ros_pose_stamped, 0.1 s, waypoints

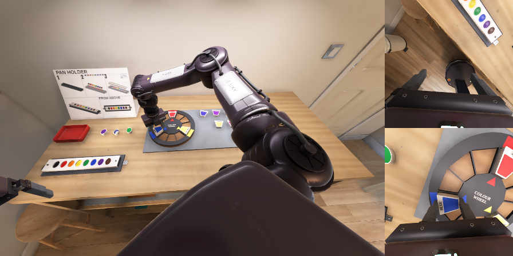R 577 -232 56, 0 0 -100, -18 -98 0, 49. L 455 236 227, 0 0 -100, 0 -100 0, 110. Base. Head -44 50. Camera 112 -53 621, 46 -45 -77, -69 -72 0
right_pose: {position: {x: 0.5773, y: -0.2322, z: 0.0557}, orientation: {x: 0.996, y: -0.089, z: -0.001, w: 0.000}}
right_gripper: {position: 0.0490}
left_pose: {position: {x: 0.4546, y: 0.2359, z: 0.2269}, orientation: {x: 1.000, y: 0.000, z: -0.001, w: 0.000}}
left_gripper: {position: 0.1100}
base: {forward: 0.0000, left: 0.0000, turn_left: 0.000}
head: {pan: -0.767, tilt: 0.874}

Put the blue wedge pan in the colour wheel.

right_pose: {position: {x: 0.5775, y: -0.2319, z: 0.0459}, orientation: {x: 0.996, y: -0.092, z: 0.001, w: 0.000}}
right_gripper: {position: 0.0360}
left_pose: {position: {x: 0.4548, y: 0.2362, z: 0.2268}, orientation: {x: 1.000, y: 0.000, z: 0.000, w: 0.000}}
base: {forward: 0.0002, left: -0.0001, turn_left: 0.001}
head: {pan: -0.765, tilt: 0.874}
